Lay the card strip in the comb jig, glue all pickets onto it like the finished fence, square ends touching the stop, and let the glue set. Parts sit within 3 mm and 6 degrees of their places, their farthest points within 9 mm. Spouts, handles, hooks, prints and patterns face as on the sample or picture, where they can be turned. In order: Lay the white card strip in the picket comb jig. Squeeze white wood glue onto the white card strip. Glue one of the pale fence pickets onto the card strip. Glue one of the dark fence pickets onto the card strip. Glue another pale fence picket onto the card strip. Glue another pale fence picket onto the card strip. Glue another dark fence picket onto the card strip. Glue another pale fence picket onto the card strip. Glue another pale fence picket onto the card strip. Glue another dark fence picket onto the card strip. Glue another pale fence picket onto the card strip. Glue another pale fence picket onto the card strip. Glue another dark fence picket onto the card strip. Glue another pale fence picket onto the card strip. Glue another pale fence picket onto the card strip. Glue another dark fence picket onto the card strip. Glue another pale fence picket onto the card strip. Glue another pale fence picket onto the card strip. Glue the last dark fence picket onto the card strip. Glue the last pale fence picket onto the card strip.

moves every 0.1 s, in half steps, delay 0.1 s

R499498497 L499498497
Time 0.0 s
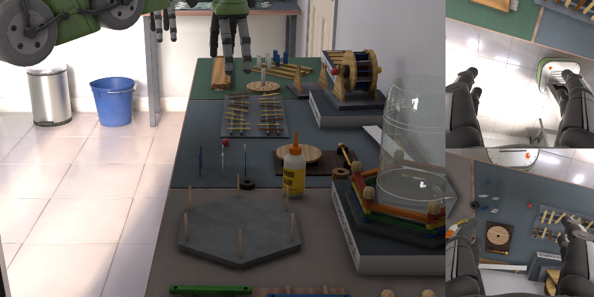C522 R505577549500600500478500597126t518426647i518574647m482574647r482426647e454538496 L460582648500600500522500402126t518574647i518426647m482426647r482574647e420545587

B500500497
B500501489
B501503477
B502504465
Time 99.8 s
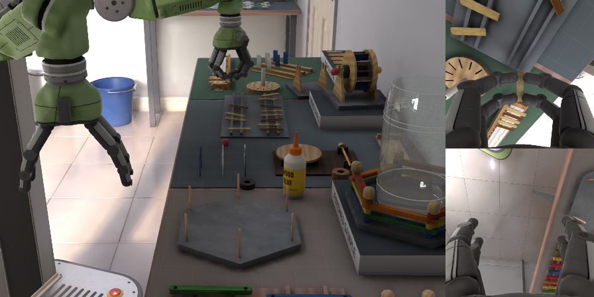C522 R447597451500600500599500511126t518426647i518574647m482574647r482426647e399551509 L505616652500600500403500474005t518511631i518490631m482490631r482511631e430560634

L480498567502604500500
L482498569500604500500
L480500569500606500500
L480500567502606500500
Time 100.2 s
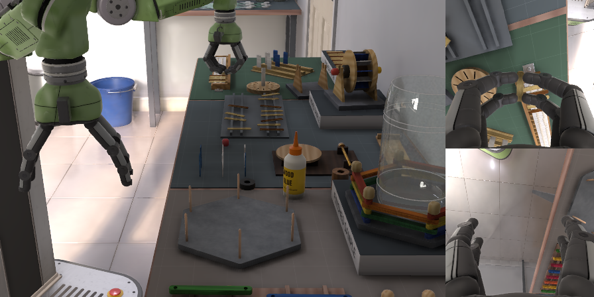C522 R447597451500600500599500511126t518426647i518574647m482574647r482426647e399551509 L501616666500600499411501546005t518511631i518490631m482490631r482511631e431563637

L482500567502604500500
L482500567502604500500
L480502571502598500500
L477508576502584500500
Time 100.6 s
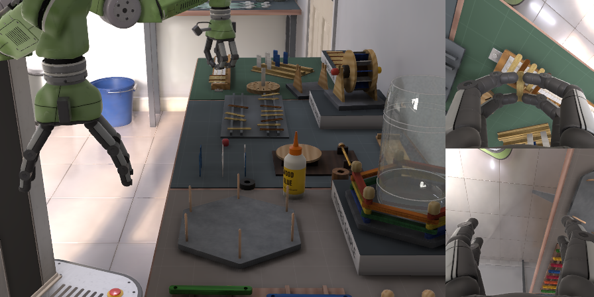C522 R447597451500600500599500511126t518426647i518574647m482574647r482426647e399551509 L498616680500600499466501594005t518511631i518490631m482490631r482511631e433566642

L480510569500558500500
L485514549500528500500
L492510527
L495506508502502500500
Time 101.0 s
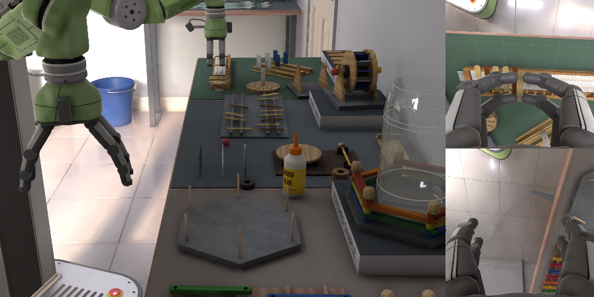C522 R447597451500600500599500511126t518426647i518574647m482574647r482426647e399551509 L494619693500600499500501600005t518511631i518490631m482490631r482511631e434567647

Le504514502
L498498498
hold
hold
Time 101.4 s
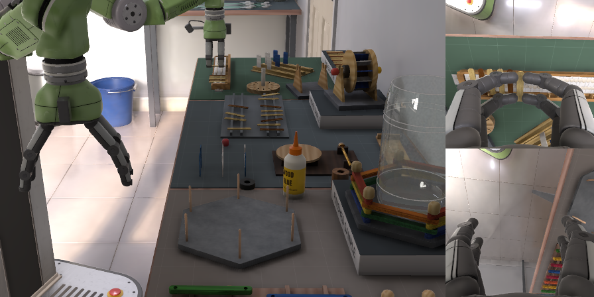C522 R447597451500600500599500511126t518426647i518574647m482574647r482426647e399551509 L494619693500600500501500600005t518511631i518490631m482490631r482511631e434568647

hold
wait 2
L498498498
hold
hold
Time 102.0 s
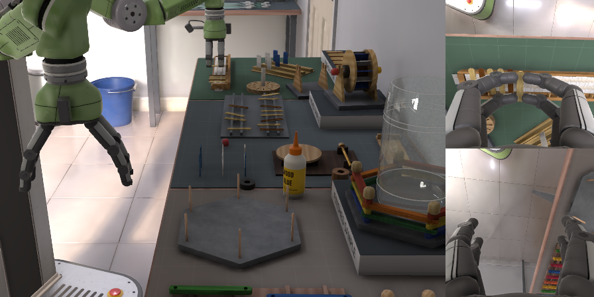C522 R447597451500600500599500511126t518426647i518574647m482574647r482426647e399551509 L494619693500600500501500600005t518511631i518490631m482490631r482511631e434568646

L498500500
L498502500e500490500
Re500494500 L500514500500498500500e500496500
L502528500
L502532500
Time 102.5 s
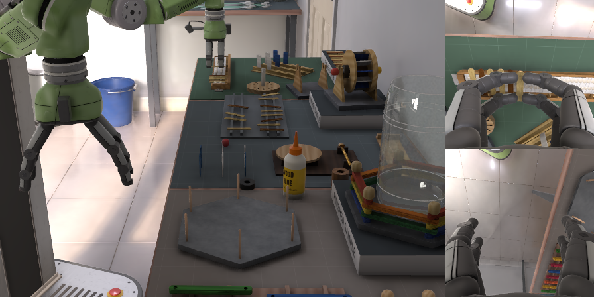C522 R447597451500600500599500511126t518426647i518574647m482574647r482426647e399551509 L494621693500600500500500600005t518511631i518490631m482490631r482511631e434568646

L504520500
L504510500
L506504500
hold
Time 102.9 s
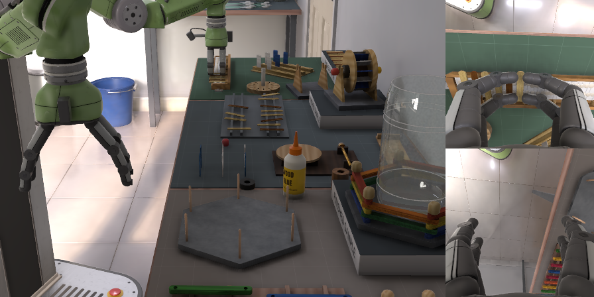C522 R447597451500600500599500511126t518426647i518574647m482574647r482426647e399551509 L496625693500600500500500600005t518511631i518490631m482490631r482511631e435569647

hold
hold
Lt500498499i500503498m500504497r500495497
Lt500499499i500501499m500501499r500498499
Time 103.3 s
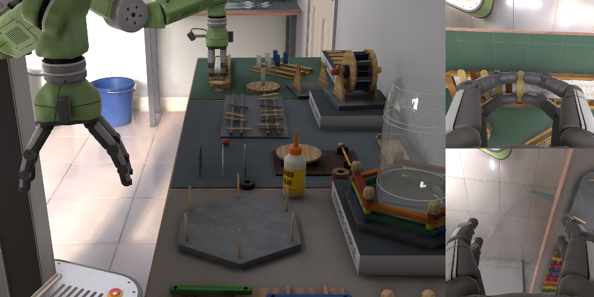C522 R447597451500600500599500511126t518426647i518574647m482574647r482426647e399551509 L496625693500600500500500600005t518511631i518490631m482490631r482511631e435569647

Lt500501500i500499500m500499500r500501500
Lt500502500
Lt500503500i500497500m500497500r500503500
Lt500503500i500496501m500496501r500503500
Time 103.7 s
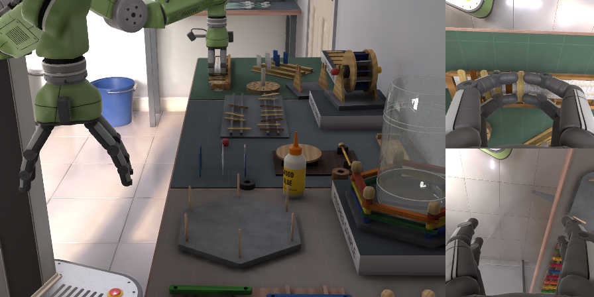C522 R447597451500600500599500511126t518426647i518574647m482574647r482426647e399551509 L496625693500600500500500600007t518513631i518490630m482490630r482512631e435569647

Lt500501500r500503500
Li500497501m500497501
L498498500i500497501
L498490500m500498501
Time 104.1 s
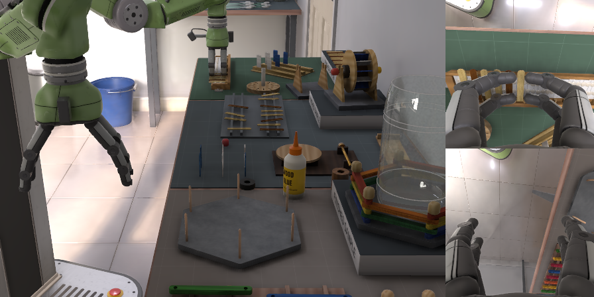C522 R447597451500600500599500511126t518426647i518574647m482574647r482426647e399551509 L496625693500600500500500600012t518514631i518487631m482486630r482515631e435569647

L498480496
L503466480500498500500
L505458460500496500500r500499500
L510464431500490500500
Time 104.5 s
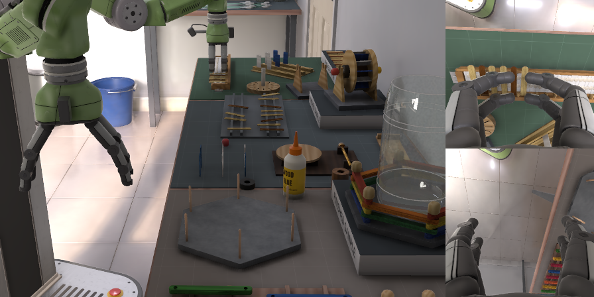C522 R447597451500600500599500511126t518426647i518574647m482574647r482426647e399551509 L497619689500600500499500600013t518514631i518485631m482485631r482515631e434567645

L512476409500484500500i500501500
L522488400500480500500
L530494402498478500500
L544498409498476500500
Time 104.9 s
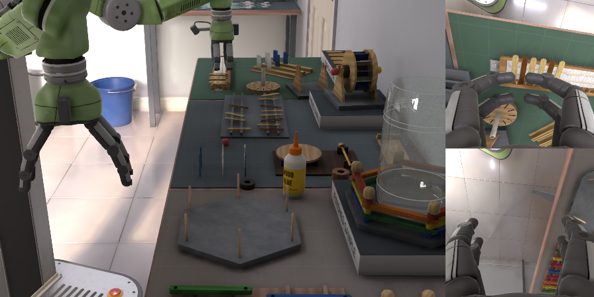C522 R447597451500600500599500511126t518426647i518574647m482574647r482426647e399551509 L501616670500600501486499599013t518514631i518486631m482485631r482514631e432566638

L557500414498476500500
L572498425498476500500
L578498433498478500500
L584500439498478498500
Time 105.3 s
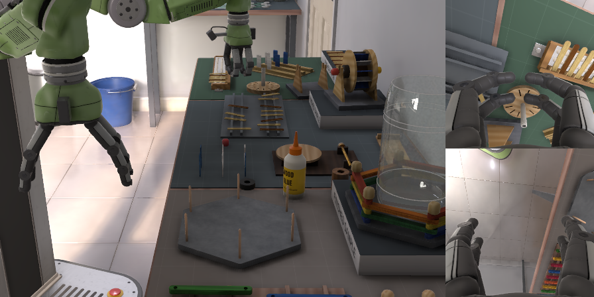C522 R447597451500600500599500511126t518426647i518574647m482574647r482426647e399551509 L515616653499600500469499595013t518514631i518486631m482485631r482514631e441562635

L585504443500478498500
L577518451500484498500
L566530460500490498500
L541538475
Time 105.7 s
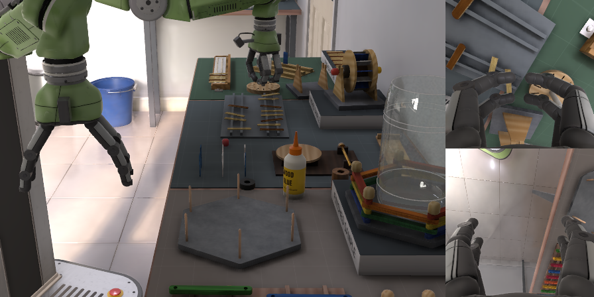C522 R447597451500600500599500511126t518426647i518574647m482574647r482426647e398551509 L531620643499600500458499591013t518514631i518486631m482485631r482514631e455558633

L519534489
L502528500
L498518502
L496510502
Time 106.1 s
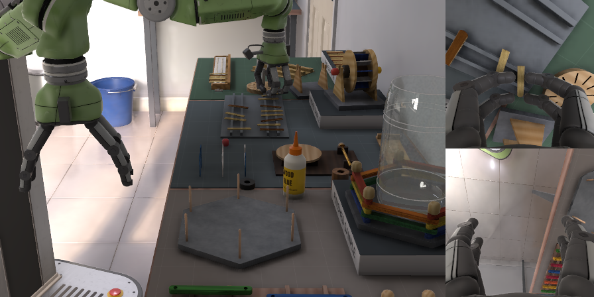C522 R447597451500600500599500511126t518426647i518574647m482574647r482426647e398551509 L534626641500600500457500590013t518514631i518486631m482485631r482514631e458560633

hold
hold
Lt500495500i500505500m500506500r500495500
hold
Lt500496500i500505500m500506499r500495500
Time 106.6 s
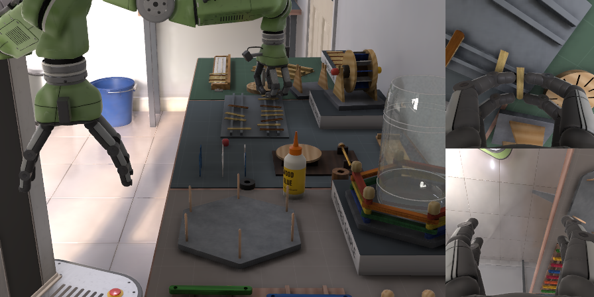C522 R447597451500600500599500511126t518426647i518574647m482574647r482426647e398551509 L534626641500600500457500591007t518512631i518488631m482488631r482512631e457560633

Lt500501500i500501500
Lt500499499i500504498m500504498r500496498
Lt500497497i500506496m500506496r500494496
L498496500i500505497
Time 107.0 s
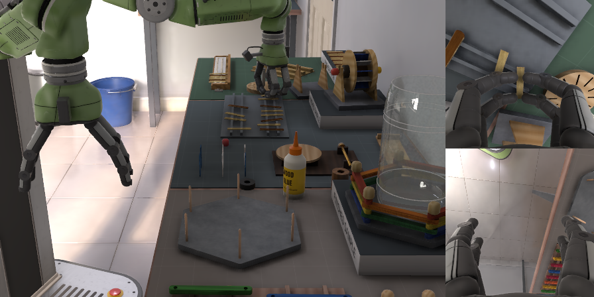C522 R447597451500600500599500511126t518426647i518574647m482574647r482426647e398551509 L534626641500600500457500591005t518511631i518490631m482490631r482511631e457560633

L498486500t500497498
L490470507500496500500
L473456520500492500500
L454454531498472500500e462502508
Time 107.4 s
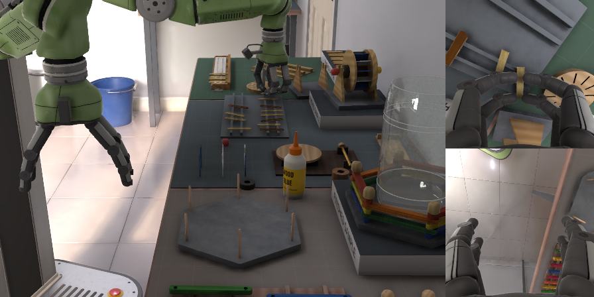C522 R447597451500600500599500511126t518426647i518574647m482574647r482426647e398551509 L533622642500600500456500590005t518511630i518490631m482490631r482511631e455559633

L436466542500440500500e448508509
L429480547500414500500
L431492546500404500500
L435498546500402502500
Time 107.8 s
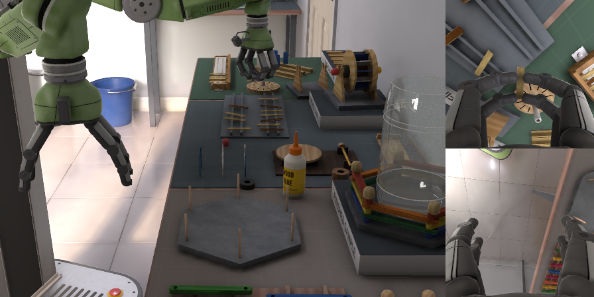C522 R447597451500600500599500511126t518426647i518574647m482574647r482426647e398550509 L520616650501600500421501561005t518511630i518490631m482490631r482511631e443560635

L439498546500402502500
L443498550500402502500
L445498554500402500500
L450498559500400500500
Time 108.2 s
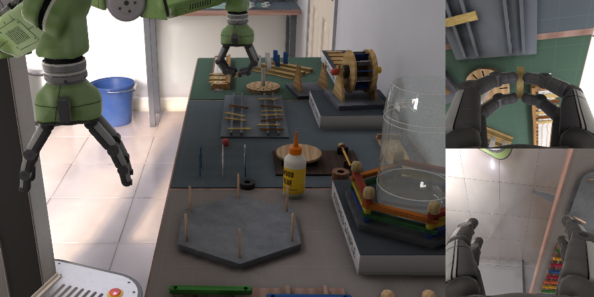C522 R447597451500600500599500511126t518426647i518574647m482574647r482426647e398550509 L508616660500600500400500496005t518511630i518490631m482490631r482511631e434559636

L454498563500400500500
L462498566500402500500
L468500568500402502500
L476500572500402502500e507492522
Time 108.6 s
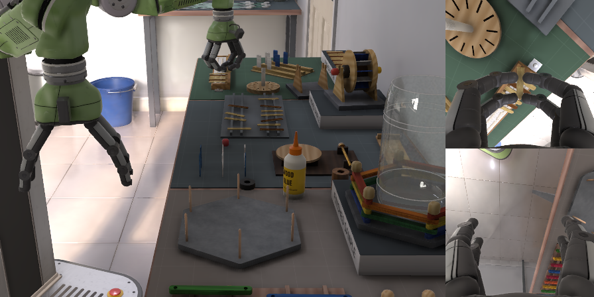C522 R447597451500600500599500511126t518426647i518574647m482574647r482426647e399550509 L499616673501600500427500431005t518511630i518490631m482490631r482511631e431556639

L483500575502402500500e512494527
L483502579502412500500
L483504581502430500500
L486510569500454500500
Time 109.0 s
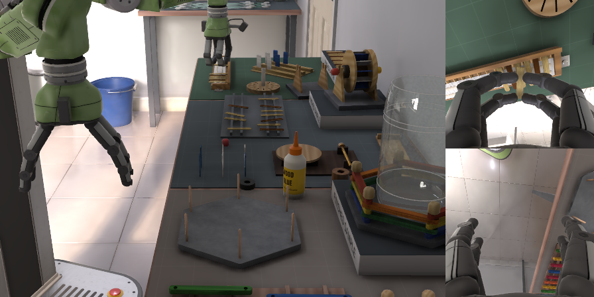C522 R447597451500600500599500511126t518426647i518574647m482574647r482426647e399550509 L496616689500600500485500401005t518511630i518490631m482490631r482511631e434554645

L491514545
L493512522502496500500
L496508506
hold
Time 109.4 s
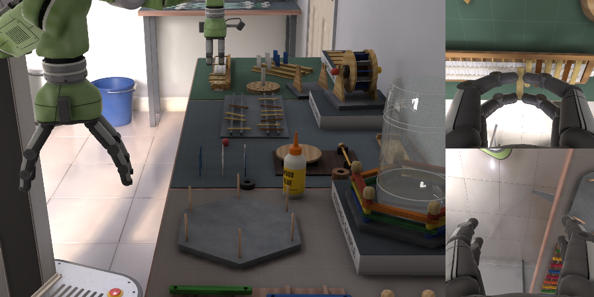C522 R447597451500600500599500511126t518426647i518574647m482574647r482426647e399550509 L494619698500600500499500400005t518511630i518490631m482490631r482511631e435555648

hold
hold
L500514500500498500500
L504528500
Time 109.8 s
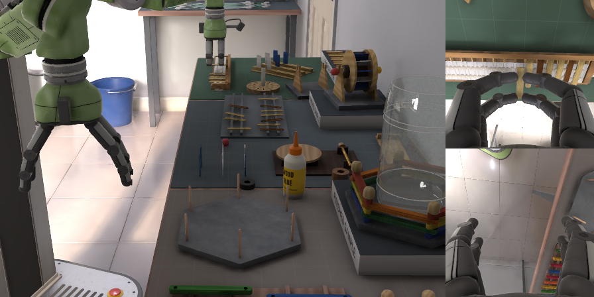C522 R447597451500600500599500511126t518426647i518574647m482574647r482426647e399550509 L494619698500600500499500400005t518511630i518490631m482490631r482511631e435555648

L504530500500498500500
L502522500
L502512500
L506504500
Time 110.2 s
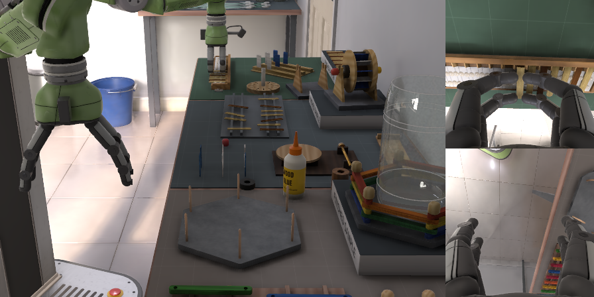C522 R447597451500600500599500511126t518426647i518574647m482574647r482426647e399550509 L495625698500600500500500400005t518511630i518490631m482490631r482511631e436556649

hold
hold
hold
Lt500499499i500503498m500503498r500497498
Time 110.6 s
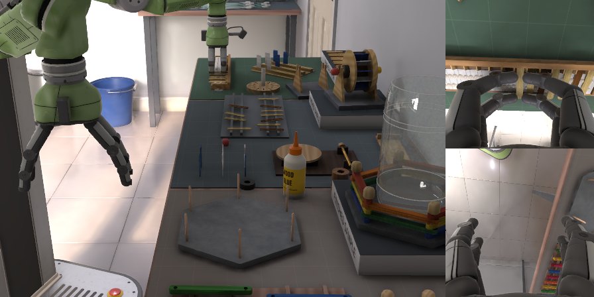C522 R447597451500600500599500511126t518426647i518574647m482574647r482426647e399550509 L496625698500600500500500400005t518511630i518490631m482489631r482511631e437556649

Lt500500501i500501500m500501500r500499500
L500502500t500501500i500499500m500499500r500501500
Lt500502500i500498500m500498500r500502500
Lt500503500i500497500m500497500r500503500
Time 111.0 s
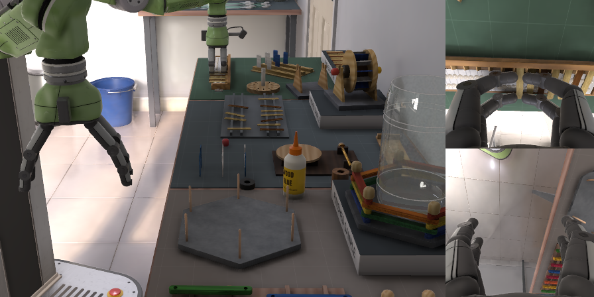C522 R447597451500600500599500511126t518426647i518574647m482574647r482426647e399550509 L496625698500600500500500400006t518511629i518489631m482489631r482511630e437556649

Lt500504501i500497500m500497500r500503500
Lr500503501
Lt500503501r500503501
L498496498t500503501r500503501
L498486496t500503502
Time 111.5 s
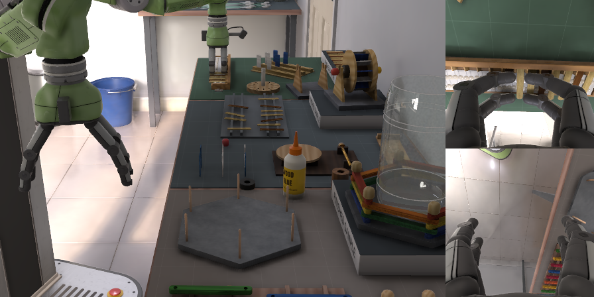C522 R447597451500600500599500511126t518426647i518574647m482574647r482426647e399550509 L496625698500600500500500400012t518514629i518486631m482486631r482514630e437556649

L505472484t500501501
L516460461t500499500i500499500m500499500r500499500
L526462434500504500500t500498500
L535470414500508500500
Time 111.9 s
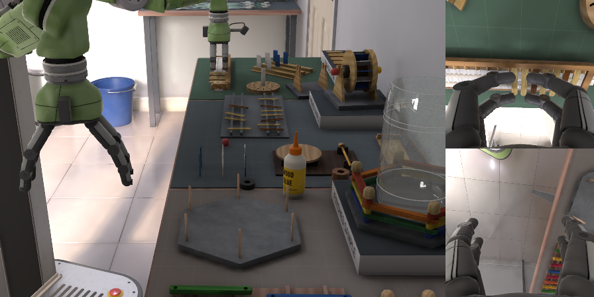C522 R447597451500600500599500511126t518426647i518574647m482574647r482426647e399550509 L499619692500600500500500400014t518516630i518486631m482485631r482515631e436554646

L540478401500510500500m500500499
L542484397498512500500
L542490397498514500500
L542494397498514498500
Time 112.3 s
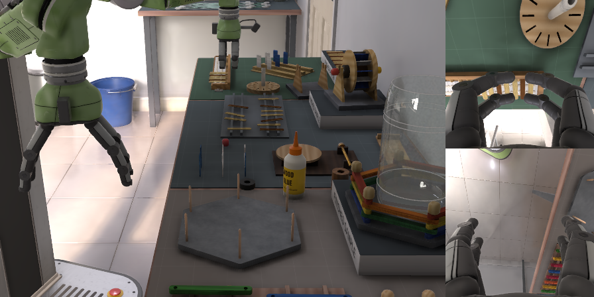C522 R447597451500600500599500511126t518426647i518574647m482574647r482426647e399550509 L507615672500600501492501400013t518514631i518485631m482485630r482515631e437552639

L542496397498514498500e516500475
L542498397498514500500e523500477
L542498397498514500500e529498476
L542500397498514500500e530496474
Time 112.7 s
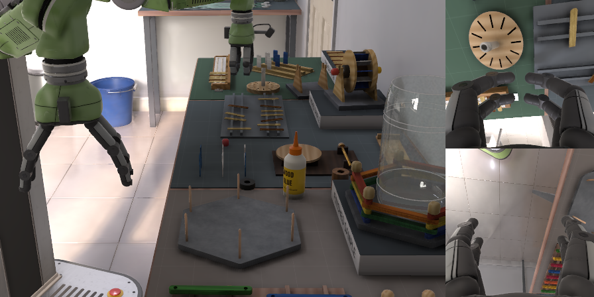C522 R447597451500600500599500511126t518426647i518574647m482574647r482426647e399551509 L516615650500600501482501402013t518514631i518485631m482485630r482515631e441552634

L542504397498514498500
L542510399498514498500
L540516403498512500500
L536526410
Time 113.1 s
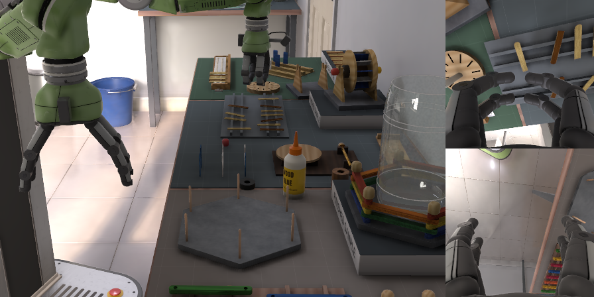C522 R447597451500600500599500511126t518426647i518574647m482574647r482426647e398551509 L525616629500600500472500404013t518514631i518485631m482485630r482515631e449551628

L528532428500504498500
L517536455
L507532482
L500526496
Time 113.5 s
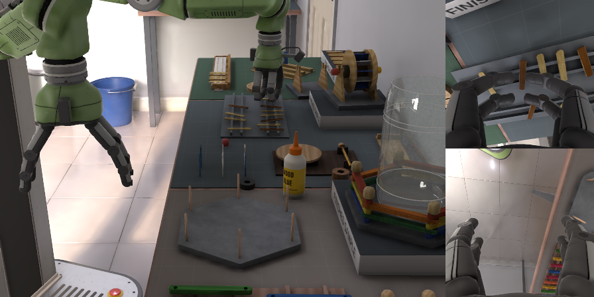C522 R447597451500600500599500511126t518426647i518574647m482574647r482426647e398551509 L531624616500600501470501405013t518514631i518485631m482485630r482515631e454552624

L498516502
hold
hold
hold
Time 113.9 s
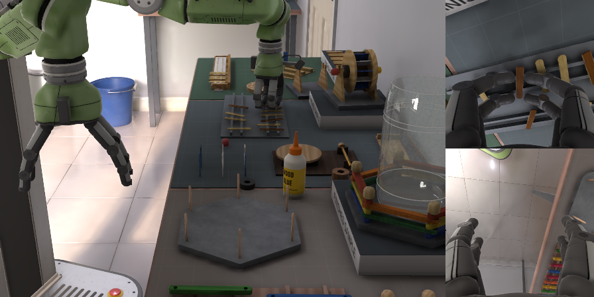C522 R447597451500600500599500511126t518426647i518574647m482574647r482426647e398551509 L531626616500600500470500405013t518514631i518485631m482485630r482515631e454553624

hold
Lt500498500i500503500m500502500r500497500
Lt500495500i500505500m500505500r500495500
Li500505500r500495500
Lt500496500i500505500m500505500r500495500
Lt500501500i500501500m500501500r500499500
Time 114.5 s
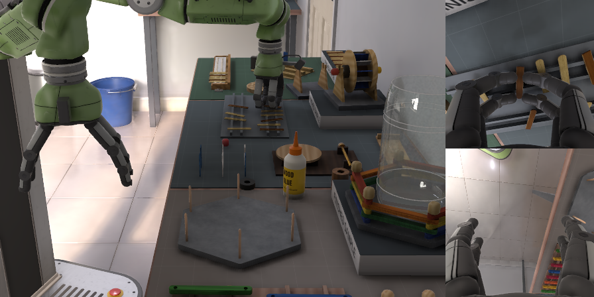C522 R447597451500600500599500511126t518426647i518574647m482574647r482426647e398551509 L531626616500600500470500405006t518511631i518489631m482489631r482511631e454553624

Lt500499498i500504497m500504497r500496497
L498500500t500498497i500506496m500505496r500494496
L498490500i500505497m500505497
L496478504
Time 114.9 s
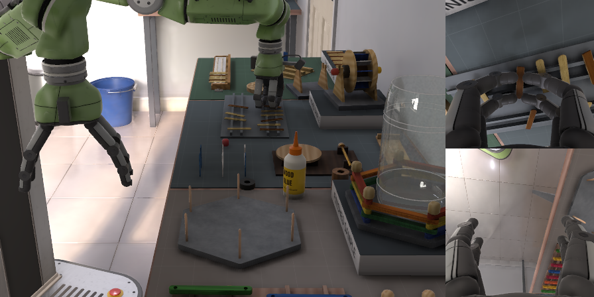C522 R447597451500600500599500511126t518426647i518574647m482574647r482426647e398551509 L531626616500600500470500405006t518511630i518490631m482489630r482511631e454553624

L489464523
L481460545
L470464570500496500500t500498499
L463472586500492502500
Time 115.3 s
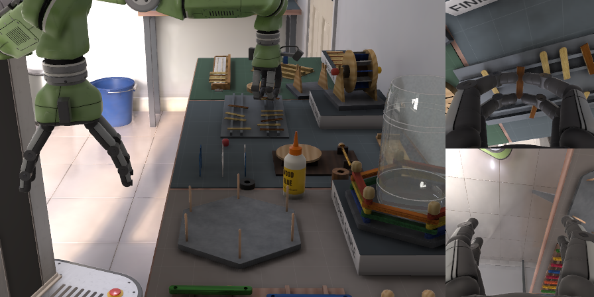C522 R447597451500600500599500511126t518426647i518574647m482574647r482426647e398551509 L528619622501600500470500405006t518511630i518490631m482489631r482511631e449551627

L460480595500490502500
L458486597500490502500
L458490599500488500500
L458494599500488500500
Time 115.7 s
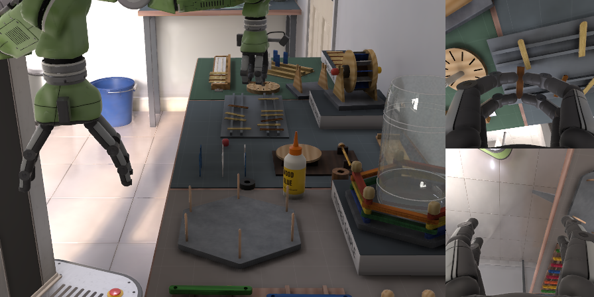C522 R447597451500600500599500511126t518426647i518574647m482574647r482426647e399551509 L520616641500600500477500403006t518511630i518490631m482489631r482511631e442551633

L458496599500488500500
L456498599502488502500
L456498599502488502500
L458500597502488500500
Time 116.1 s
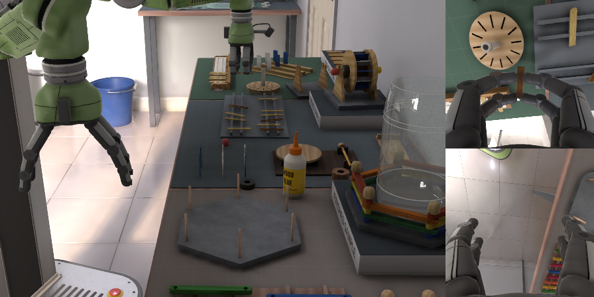C522 R447597451500600500599500511126t518426647i518574647m482574647r482426647e399551509 L511615662500600500486500401006t518511630i518490631m482489631r482511631e438551638

L458500597502488500500
L458502597502488500500
L458502599500488500500
L458506597500490500500
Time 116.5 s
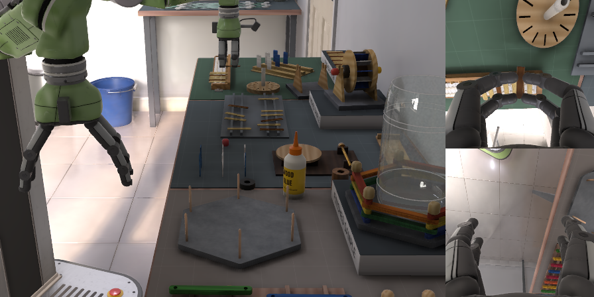C522 R447597451500600500599500511126t518426647i518574647m482574647r482426647e399551509 L503615682501600500494500400006t518511630i518490631m482489631r482511631e436552644

L461508589502492502500
L467512576
L475514554502498500500
L484514531
